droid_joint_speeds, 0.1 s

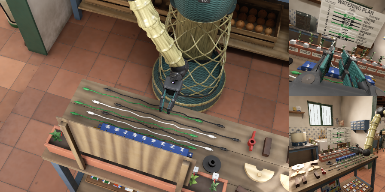R joints 119 10 26 120 13 92 153, 799 -106 980, 99 -15 -3, -15 -99 -1, 24. Torso joints 644. Base. Camera 1556 -59 2308, -51 -10 -85, -18 98 0

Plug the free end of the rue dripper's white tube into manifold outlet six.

[0.31, 0.06, -0.22, 0.17, 0.04, -0.62, -0.43, 0.49, 0.001, 0.000, 0.000, 0.00]
